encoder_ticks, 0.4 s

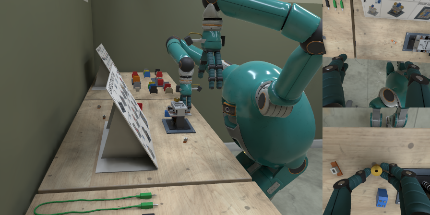R joints 139 65 -91 136 108 -76 4, 341 -97 19, 0 -1 -100, -6 100 -1, 20, tips 0 -20 145, 12 18 147, -12 16 147. L joints 35 140 22 96 -38 104 -59, 374 315 275, 0 0 -100, 0 -100 0, 126, tips 0 75 145, 12 -74 147, -12 -74 147. Torso joints 346. Base. Camera 639 1083 443, -15 -94 -32, -99 14 3
3626,2783,1018,3594,3277,1188,2092,20,0,-20,145,12,18,147,-12,16,147,2450,3641,2300,3144,1618,3229,1378,126,0,75,145,12,-74,147,-12,-74,147,346,0,0,2048

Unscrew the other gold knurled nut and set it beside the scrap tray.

3691,2779,1023,3550,3355,1165,2343,32,0,-25,145,12,24,147,-12,24,147,2450,3640,2300,3144,1618,3229,1378,126,0,75,145,12,-74,147,-12,-74,147,346,0,0,2048
